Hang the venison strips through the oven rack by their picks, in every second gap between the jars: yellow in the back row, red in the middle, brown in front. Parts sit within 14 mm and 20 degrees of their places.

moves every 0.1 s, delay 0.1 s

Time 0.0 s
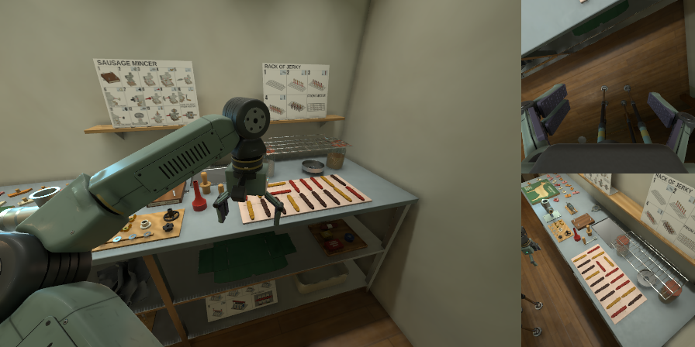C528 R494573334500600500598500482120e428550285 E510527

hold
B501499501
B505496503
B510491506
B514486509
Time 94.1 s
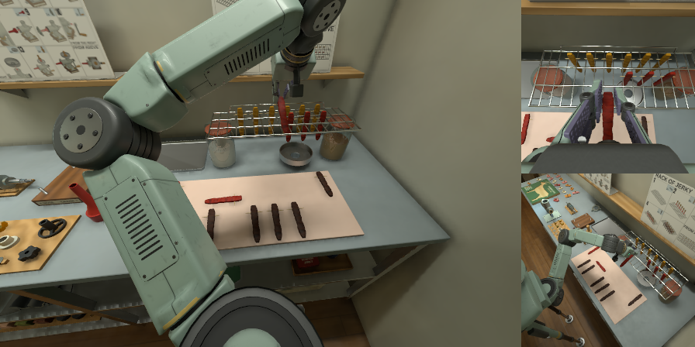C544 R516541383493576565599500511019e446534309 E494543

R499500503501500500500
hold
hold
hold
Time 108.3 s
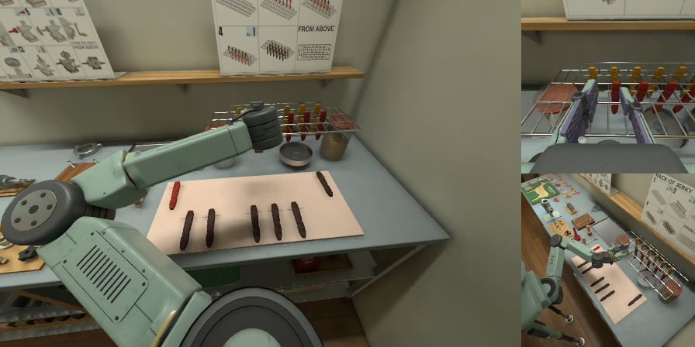C544 R495561385490536593599501511037e421559293 E494543

R460504457477500497500
R455510462477500497500
R451514468477500497500
R449518474478499498500e489513471
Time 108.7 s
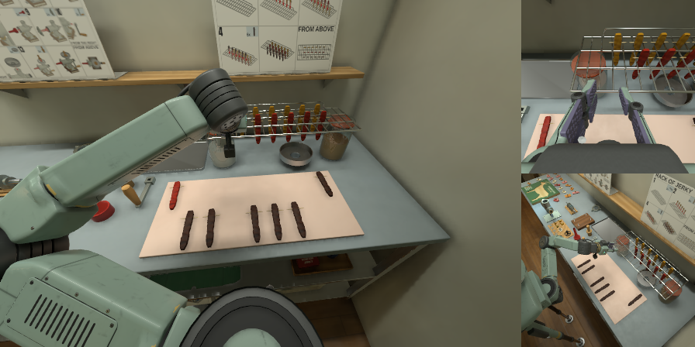C544 R477563367492565576600501510037e414559276 E494543

R446523479479499498500
R446527483480500498500
R446530488481500498500
R448533493482499498500
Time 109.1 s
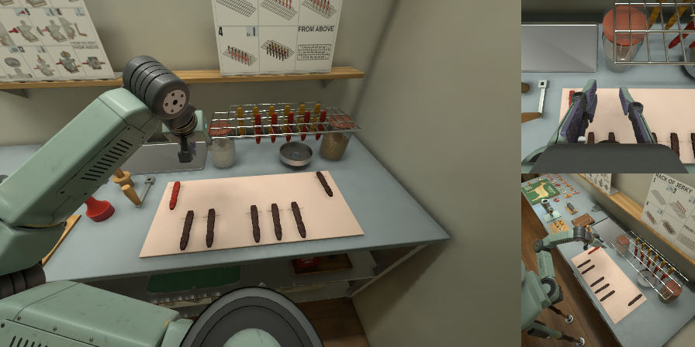C544 R454573359495584553600500510037e410565264 E494543

R452536498483499499500
R454540502483499499500e500503502
R462541507484500499500e502492507
R468541511486500499500
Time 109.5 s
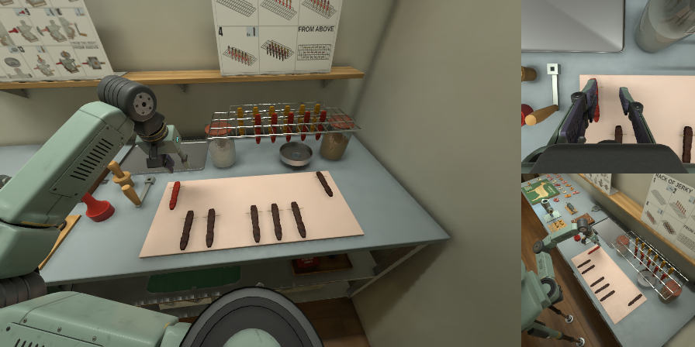C544 R434589359497595530600500510037e409568262 E494543

R476536512489499500500
R486527510492499500500
R493515507
R497506504499500501500
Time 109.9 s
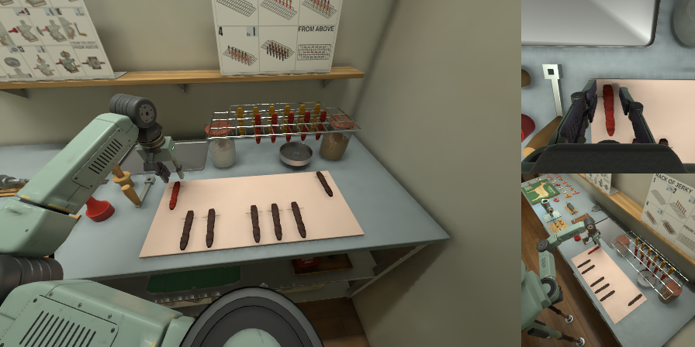C544 R425603363499599515599500510037e410568268 E494543

hold
R500500500
hold
hold
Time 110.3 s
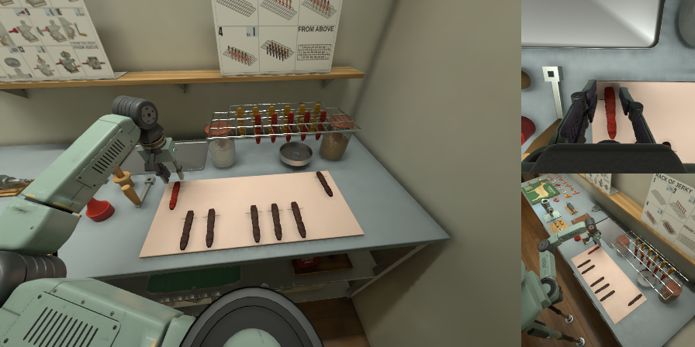C544 R424604364498599515599501510037e410569269 E494543

R501507501500496500500
R502514501501494500500
R502514501501496500500
R500510501500498500500
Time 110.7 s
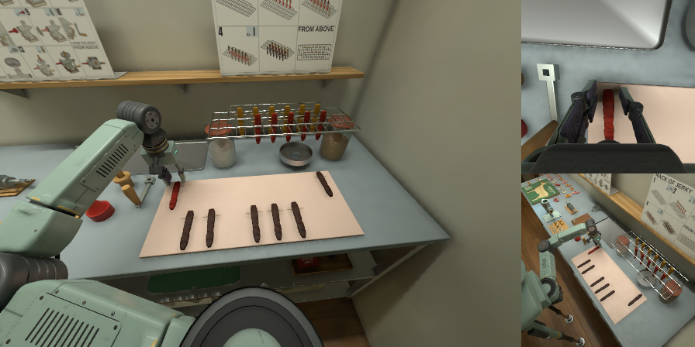C544 R425608364497599515599501515037e410570269 E494543

hold
R500501500
hold
hold
R500500500500500500474
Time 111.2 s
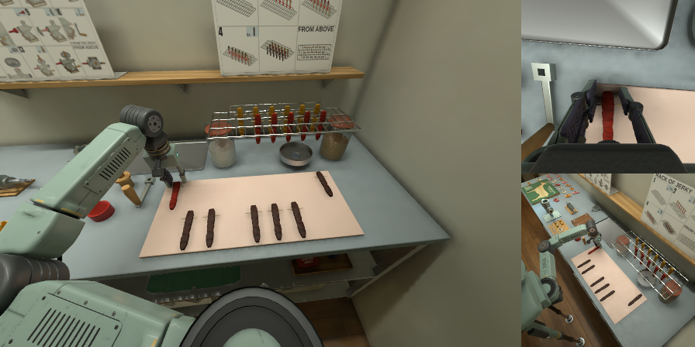C544 R425609364497599515599501517037e410571269 E494543

hold
hold
hold
hold
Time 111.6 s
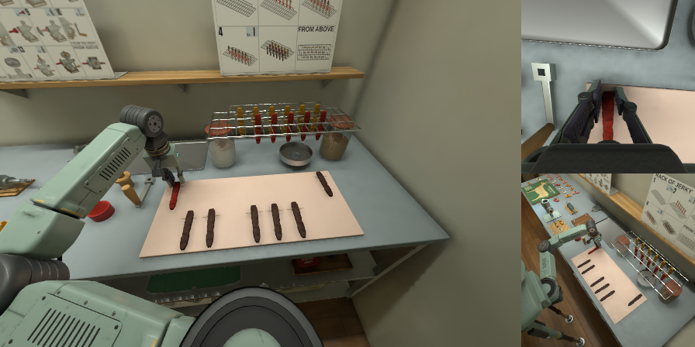C544 R425609364497599515599501517021e410571269 E494543

hold
R500498499
R502488494502500500500
R507476489504500501500
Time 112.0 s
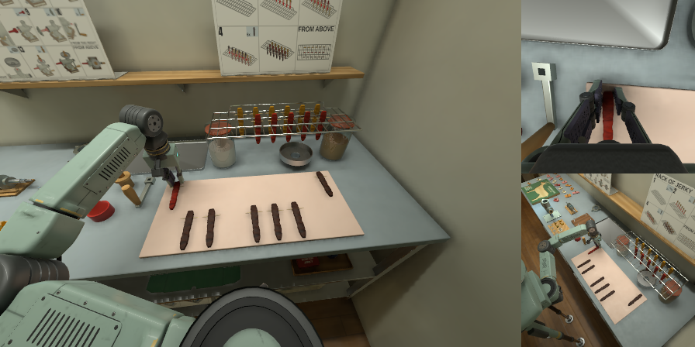C544 R425609363497599515599501517019e410571269 E494543

R516463487506501501500
R526454488508501500500
R533452492509501500500
R538453496509501501500
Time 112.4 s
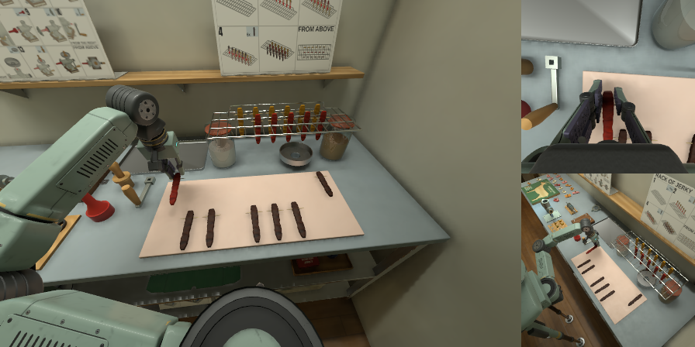C544 R433592358495596526599500516019e409566263 E494543

R541455500509502501500
R543457503510502501500
R544459507510501501500
R544459509510501500500
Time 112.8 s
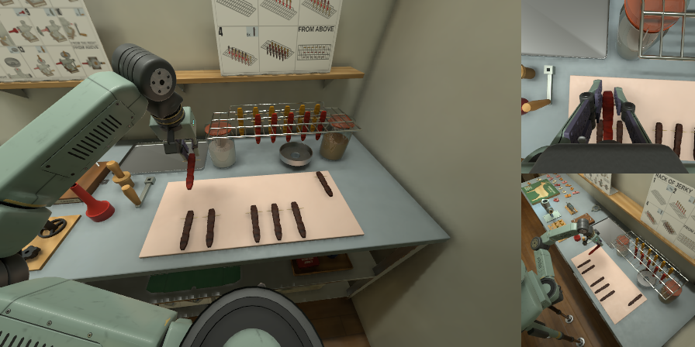C544 R451572358494591540599500514019e411556264 E494543

R544459512511502500500
R544459515511502501500
R541461521511501502500
R538463527511501501500
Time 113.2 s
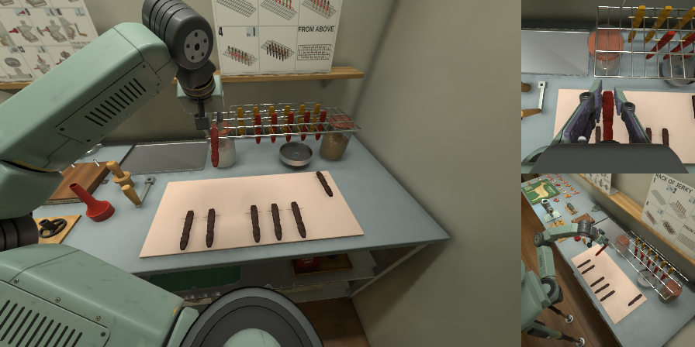C544 R470554364494584554599500512019e417545272 E494543

R533468533510501501500e520488536
R526475535509501501500e518499540
R516484531506501501500e514500528
R508491523504500500500
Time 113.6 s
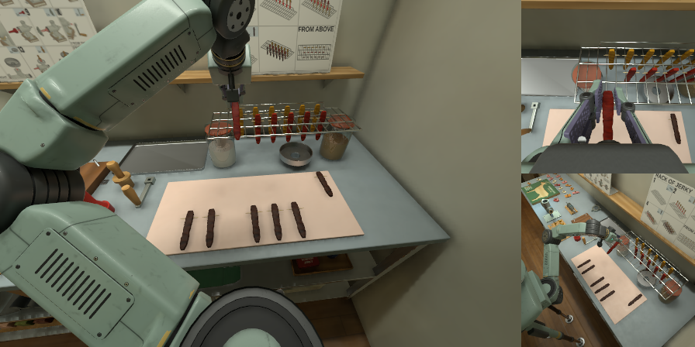C544 R484541378493576564599500511019e426538287 E494543

R502496512503500500500
R500499504
hold
hold
